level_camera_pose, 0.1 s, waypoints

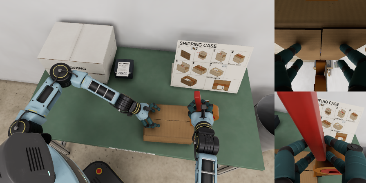R 254 754 369, 14 43 89, 98 -17 -8, 15, tips 17 -18 131, 19 13 129, -19 17 130, -19 -15 131. L 72 931 385, 70 72 -5, 8 0 100, 73, tips 19 45 131, 19 -44 131, -19 -45 131, -19 46 131. Base. Camera 1062, -2 86 51, 100 2 0
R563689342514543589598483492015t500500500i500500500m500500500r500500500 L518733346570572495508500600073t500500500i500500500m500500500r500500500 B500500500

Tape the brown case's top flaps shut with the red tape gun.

R556689343511544589599491493000t501528486i500466478m500462476r500537475 L518734346569572495507500600080t501502500i500495500
